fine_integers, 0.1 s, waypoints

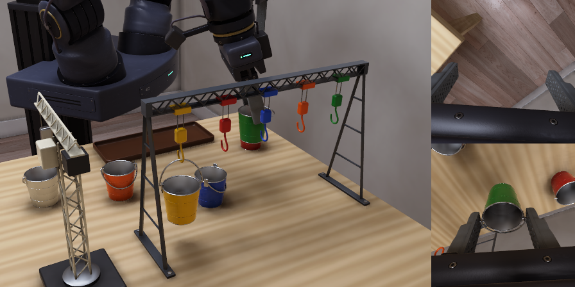R 546 -434 130, 25 14 -96, -48 88 0, 56. L 442 -63 157, 0 0 -100, 0 100 0, 110. Camera 724 -1144 426, -29 85 -44, 94 33 2
54564,-43358,12970,-7106,27679,1107,5567,44182,-6302,15679,8,-31401,-24,11000

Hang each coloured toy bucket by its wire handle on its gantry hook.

56444,-42703,13470,-4019,27349,853,5369,44140,-6275,15649,9,-31411,-7,11000
